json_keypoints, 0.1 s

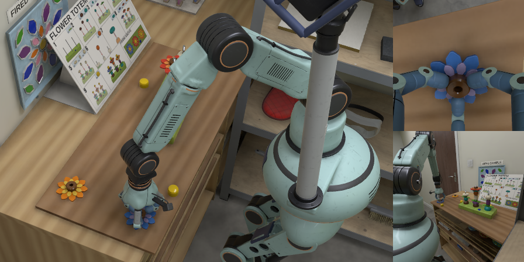R 284 400 21, -1 -1 -100, 58 81 -1, 27, tips 0 -22 132, 18 10 133, -18 10 133. Base. Camera -184 1170 1378, 26 -62 -74, -88 -47 8
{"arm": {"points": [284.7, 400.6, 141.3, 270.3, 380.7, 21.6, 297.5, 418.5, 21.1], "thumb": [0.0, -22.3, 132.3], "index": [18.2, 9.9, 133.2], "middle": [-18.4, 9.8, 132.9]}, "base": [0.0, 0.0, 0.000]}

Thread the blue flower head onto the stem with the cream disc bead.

{"arm": {"points": [284.7, 400.5, 141.0, 274.9, 387.0, 21.2, 292.7, 411.8, 20.9], "thumb": [0.0, -17.6, 129.3], "index": [11.1, 5.9, 127.6], "middle": [-12.1, 6.8, 128.1]}}
